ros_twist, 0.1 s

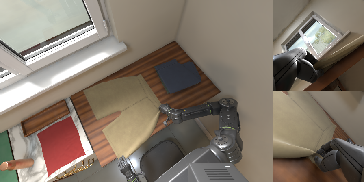R 402 -182 14, 1 -1 -100, 100 -1 1, 0, tips 17 45 98, 19 54 105, 4 48 104, -11 47 102, -23 48 92. L 300 227 6, 94 -6 -34, -34 2 -94, 0, tips 13 -36 102, 17 -48 106, 3 -48 105, -11 -43 103, -24 -44 92. Base. Camera 266 76 1068, 33 -17 -93, -56 -83 -5

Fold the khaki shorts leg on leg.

right_twist: {linear: {x: 0.000, y: 0.000, z: 0.000}, angular: {x: 0.00, y: 0.00, z: 0.00}}
right_gripper: {position: 0.000}
right_thumb: {thumb_x: 0.000, thumb_y: 0.000, thumb_z: 0.000}
right_index: {index_x: 0.000, index_y: 0.000, index_z: 0.000}
right_middle: {middle_x: 0.000, middle_y: 0.000, middle_z: 0.000}
right_ring: {ring_x: 0.000, ring_y: -0.009, ring_z: 0.000}
right_little: {little_x: 0.000, little_y: 0.000, little_z: 0.000}
left_twist: {linear: {x: 0.000, y: 0.000, z: 0.000}, angular: {x: 0.00, y: 0.00, z: 0.00}}
left_gripper: {position: 0.000}
left_thumb: {thumb_x: 0.000, thumb_y: 0.000, thumb_z: 0.000}
left_index: {index_x: 0.000, index_y: 0.000, index_z: 0.000}
left_middle: {middle_x: 0.000, middle_y: 0.000, middle_z: 0.000}
left_ring: {ring_x: 0.000, ring_y: 0.000, ring_z: 0.000}
left_little: {little_x: 0.000, little_y: 0.000, little_z: 0.000}
cmd_vel: {linear: {x: 0.000, y: 0.000}, angular: {z: 0.00}}
